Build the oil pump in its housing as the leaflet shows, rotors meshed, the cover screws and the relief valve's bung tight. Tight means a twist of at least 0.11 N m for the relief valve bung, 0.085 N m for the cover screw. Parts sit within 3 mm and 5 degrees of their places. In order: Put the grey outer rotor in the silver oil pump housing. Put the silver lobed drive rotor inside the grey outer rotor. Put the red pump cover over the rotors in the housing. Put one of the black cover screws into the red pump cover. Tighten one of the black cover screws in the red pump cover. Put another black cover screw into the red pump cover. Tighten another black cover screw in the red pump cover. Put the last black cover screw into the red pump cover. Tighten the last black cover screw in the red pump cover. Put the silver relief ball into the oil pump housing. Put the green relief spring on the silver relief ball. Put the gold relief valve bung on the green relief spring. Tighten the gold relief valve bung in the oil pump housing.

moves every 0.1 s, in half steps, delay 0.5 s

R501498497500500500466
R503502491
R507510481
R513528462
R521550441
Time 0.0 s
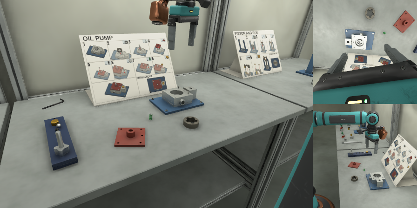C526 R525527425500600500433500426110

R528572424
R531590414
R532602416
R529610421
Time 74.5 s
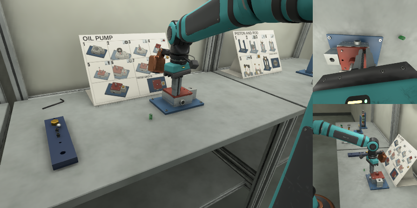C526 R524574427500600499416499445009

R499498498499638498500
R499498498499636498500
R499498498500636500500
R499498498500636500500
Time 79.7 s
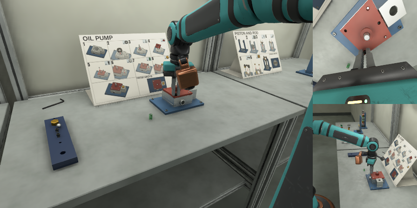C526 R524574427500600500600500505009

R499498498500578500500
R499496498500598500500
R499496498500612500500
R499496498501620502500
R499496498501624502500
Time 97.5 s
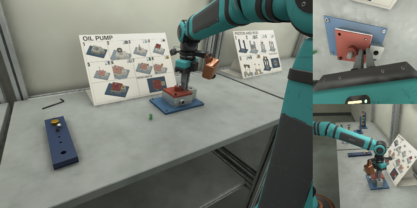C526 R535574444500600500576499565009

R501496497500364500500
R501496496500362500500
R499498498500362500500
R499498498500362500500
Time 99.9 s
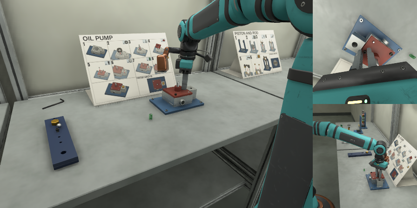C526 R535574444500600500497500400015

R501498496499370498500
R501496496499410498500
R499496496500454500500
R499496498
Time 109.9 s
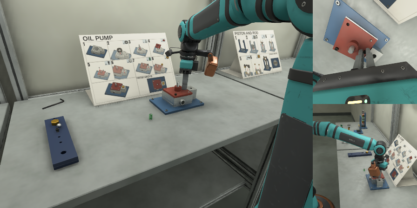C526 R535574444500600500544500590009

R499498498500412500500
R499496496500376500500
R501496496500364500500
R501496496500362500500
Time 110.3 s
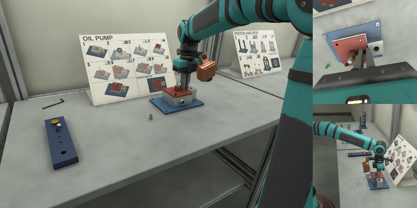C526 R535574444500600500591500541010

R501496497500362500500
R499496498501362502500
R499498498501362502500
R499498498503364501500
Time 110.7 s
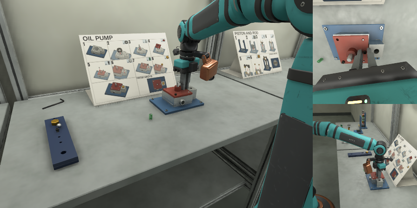C526 R535574444500600500560500580015

R501498497502364499500
R501496496502364499500
R501496496500362500500
R499496496501362502500
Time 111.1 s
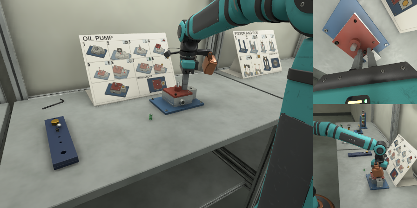C526 R535574444500600499480500598015

R499496498501362502500
R499498498501364502500
R501498497501364502500
R501498497500364500500
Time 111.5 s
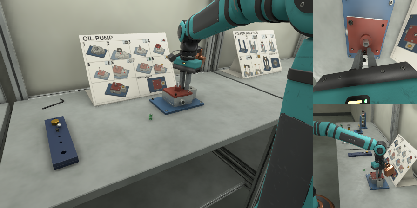C526 R535574444500600500414500552015

R501496497500362500500
R501496497500362500500
R499496498501364502500
R501496497501364502500
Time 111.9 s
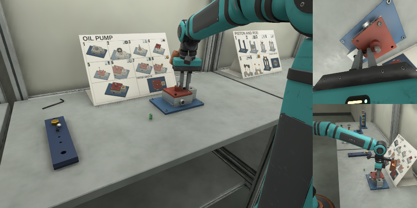C526 R535574444500600499404499471015

R499496498501364502500
R501498497500362500500
R499498498500362500500
R499498498500362500500
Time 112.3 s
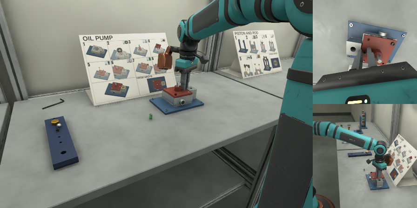C526 R535574444500600499457499410015

R499496498500364500500
R501496497500364500500
R501496497500372500500
R501498497500410500500
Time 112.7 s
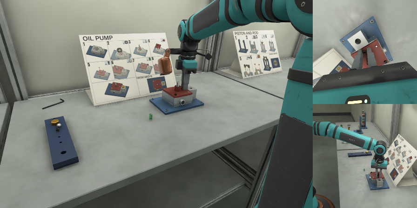C526 R535574444500600500538500407015

R499498498500454500500
hold
hold
hold
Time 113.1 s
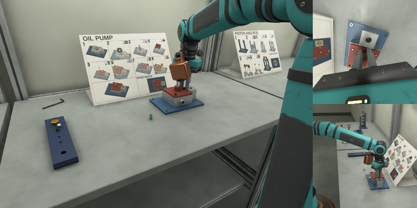C526 R535574444500600500594500465015

R501496497500546500485
R501496497499592498500
R499498496499628498500
R499498496500636500500
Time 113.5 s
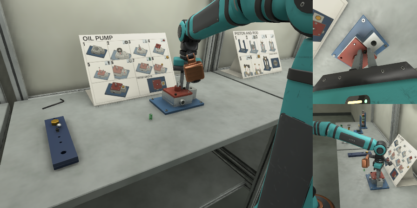C526 R535574444500600500600500495015

R499498496502638499500
R499498496500638500500
R499498498500636500500
R499498498501636502500
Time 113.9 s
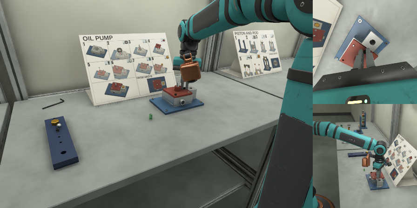C526 R535574444500600499593499463009

R499498498500636500500
R499498498500638500500
R499498496500636500500
R499498498502636499500
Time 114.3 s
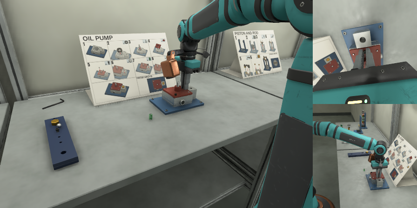C526 R535574444501600499535499406009

R499498498502636499500
R499498498502638499500
R499498498500638500500
R499498498499636498500
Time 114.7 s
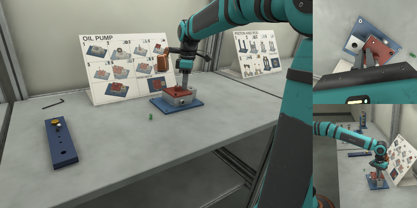C526 R535574444500600498454499411009

R499498498499636498500
R499498498499636498500
R499498498501638497500
R499498498501636497500
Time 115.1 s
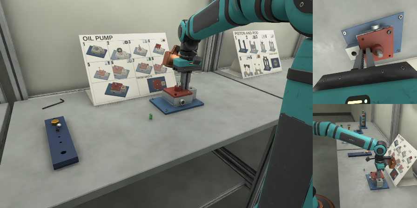C526 R535574444499600499404499474009

R499498498499636498500
R499498498500636500500
R499498498500638500500
R499498498500638500500
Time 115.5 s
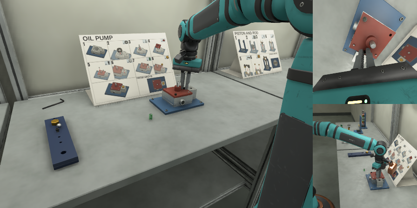C526 R535574444499600499415500553008

R499498498500636500500
R499498498500636500500
R499498498500636500500
R499498498500630500500
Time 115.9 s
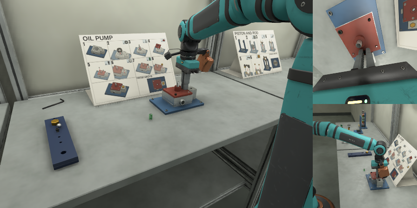C526 R535574444499600500482500598008

R499498498500592500500
R499498498498540501510
R499498498500468500507
R501498497500410500500
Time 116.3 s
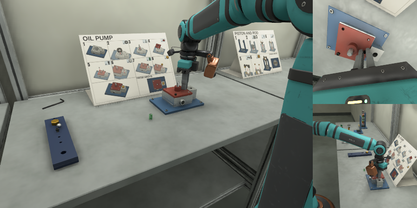C526 R535574444500600500561500579008

R501496496500376500500
R501496496500364500500
R499496496500364500500
R499496498501362502500
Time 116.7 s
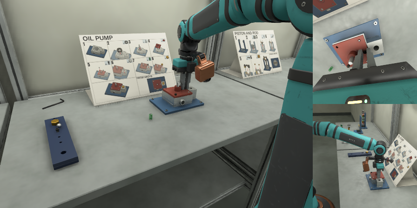C526 R535574444500600500591500541018

R499496498501362502500
R501498497503362501500
R501498496503364501500
R501496496502364499500
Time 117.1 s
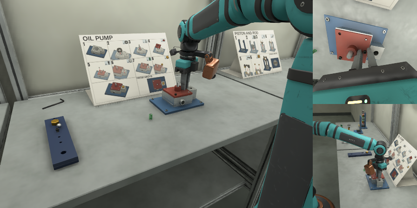C526 R535574444500600500542500591015

R499496498500364500500
R499496498500362500500
R499498498501362502500
R501498497501362502500
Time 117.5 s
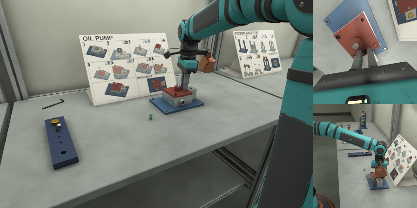C526 R535574444499600500460500592015

R501498497501364502500
R501496497501364502500
R501496497501364502500
R501496497501362502500
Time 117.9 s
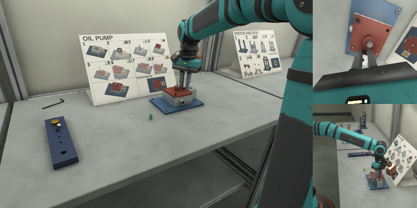C526 R535574444500600499405500533015

R499498498501362502500
R499498498501362502500
R499496498500364500500
R501496497500364500500
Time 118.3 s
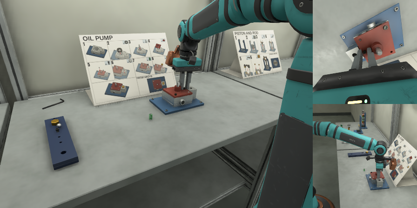C526 R535574444500600499412499452015

R501496497500364500500
R501498497500364500500
R499498498500364500500
R499496498500362500500
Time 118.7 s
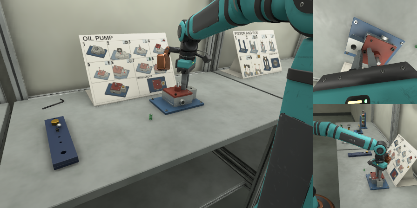C526 R535574444500600499477499403015

R499496498500362500500
R501496497500370500500
R501498496500410500500
R499498496500454500500
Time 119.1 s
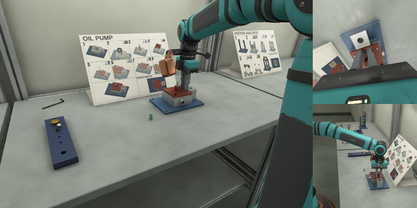C526 R535574444500600500556499417015

hold
hold
hold
R501496497500546500484
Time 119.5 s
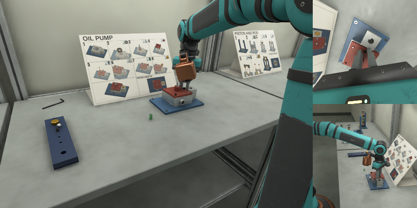C526 R535574444500600500599500483015

R501496497500592500500
R499498498500628500500
R499498498500636500500
R499498498500638500500
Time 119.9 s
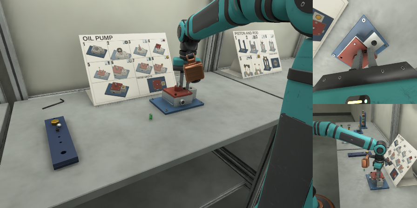C526 R535574444500600500600500495015

R499498498500638500500
R499498498500638500500
R499498498502636499500
R501498497502636499500
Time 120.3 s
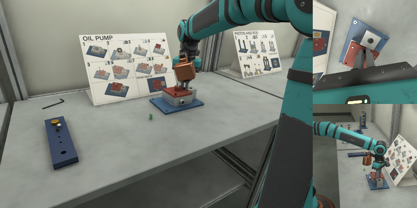C526 R535574444500600499584499445009

R501498497502636499500
R501498497502638499500
R499498496500638500500
R499498496500638500500
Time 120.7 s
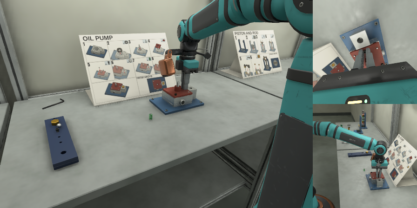C526 R535574444500600499515499401009

R499498496500636500500
R499498496502636499500
R499498496499636498500
R499498496499636498500
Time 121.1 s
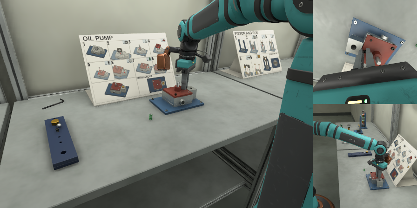C526 R535574444500600499437499422009

R499498496499636498500
R499498496500636500500
R499498496500638500500
R499498496500638500500
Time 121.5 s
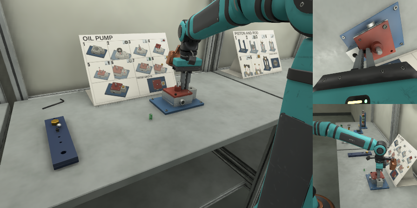C526 R535574444499600500400499494009

R499498496499636498500
R499498496499636498500
R499498496498636501500
R499498498498638501500
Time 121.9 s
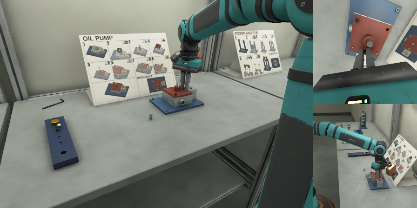C526 R535574444499600500428500570009

R499498498498636501500
R499498498500636500500
R499498498500630500500
R499498498500592500500
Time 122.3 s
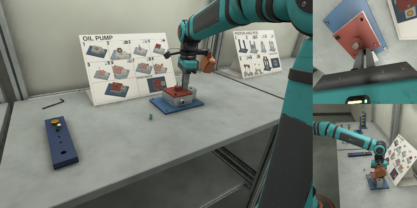C526 R535574444500600500503500600009

R499498498500540500510
R499498498501468502506
R499498498501412502500
R501496496501376502500
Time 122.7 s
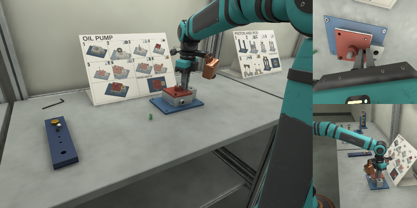C526 R535574444500600500576500565009

R499496496500364500500
R499496496502362499500
R499498498502362499500
R501498497502362499500
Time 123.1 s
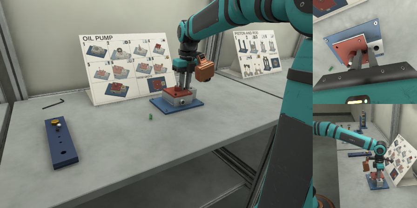C526 R535574444500600500586500551015

R501498497500362500500
R501496497500364500500
R499496498501364502500
R499496498501364502500
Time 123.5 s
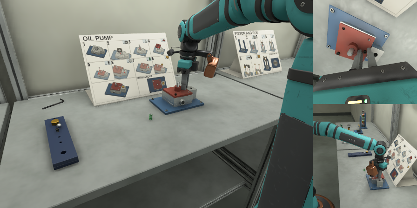C526 R535574444500600500522500598015

R499498496501362502500
R501498497503362501500
R501498497503362501500
R501496497501364502500
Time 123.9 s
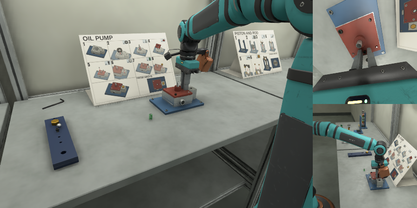C526 R535574444500600499442501582015

R501496496500364500500
R499498498500364500500
R499498498500362500500
R499498498500362500500
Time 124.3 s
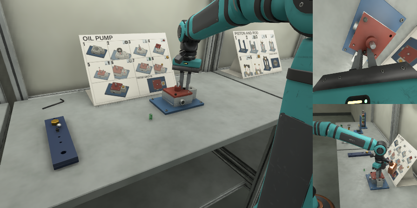C526 R535574444500600499401500512015

R501496497501364502500
R501496497501364502500
R501496497500364500500
R499498498500362500500
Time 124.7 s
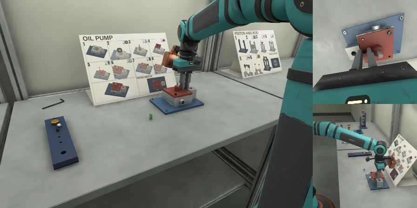C526 R535574444500600499424500435015

R499498498500362500500
R501498497500362500500
R501498497500364500500
R501498497500364500500
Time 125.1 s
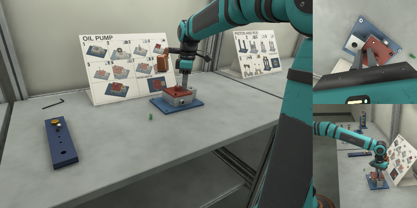C526 R535574444500600500497500400015

R499496498500372500500
R499496498500410500500
R499496496500454500500
hold
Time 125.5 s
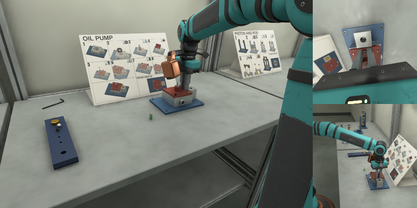C526 R535574444500600500572500431015

hold
hold
R501498497499500498485
hold
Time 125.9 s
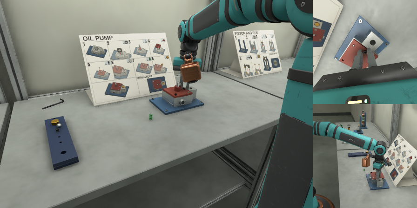C526 R535574444500600500600500492015

hold
R499498498
R499498498501502502500
R499498498501516502500
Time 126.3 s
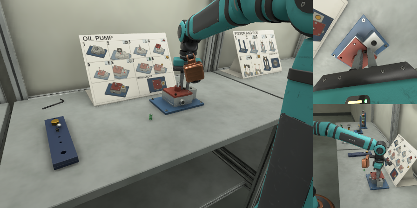C526 R535574444500600500600500495011

R499498498500534500500
R499498498500558500500
R499498498500576500500
R499498498502598499500
R499498498502612499500
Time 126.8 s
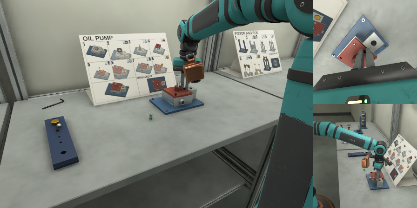C526 R535574444500600499600500493009

R499498498500620500500
R499498498500622500500
R499498498500624500500
R499498498502624499500
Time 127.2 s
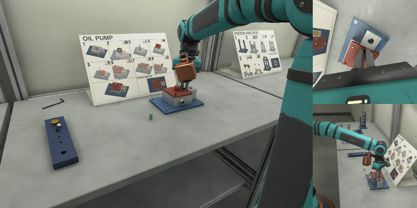C526 R535574444500600499588499452009

R501498497502624499500
R501498497502624499500
R501498497500624500500
R499498498500624500500
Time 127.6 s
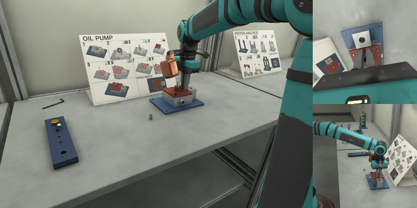C526 R535574444501600499533499406009

R499496496502624499500
R499496496502624499500
R499496496502624499500
R499496496500624500500
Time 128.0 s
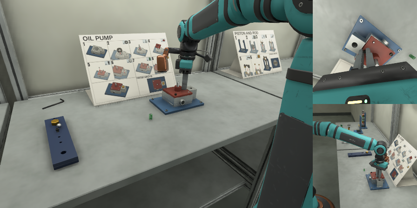C526 R535574444500600499459499409009

R499496496500624500500
R499496496500620500500
R499498498500488500500
hold
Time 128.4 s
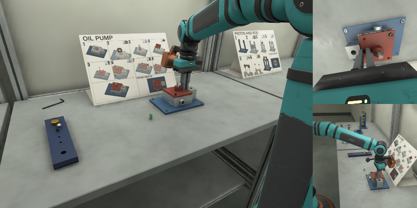C526 R535574444500600499408499462009

R499498498500430500500
hold
hold
R499498498500544500500
